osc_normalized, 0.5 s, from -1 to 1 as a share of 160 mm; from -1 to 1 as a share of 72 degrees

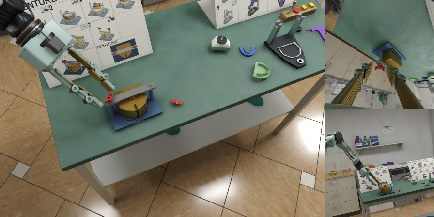R 768 550 135, 47 -56 -68, 76 65 0, 56. Camera 756 63 832, 21 45 -87, 91 -41 1

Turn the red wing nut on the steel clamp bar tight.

[-0.021, 0.031, 0.023, 0.298, 0.247, 0.000, 0.36]
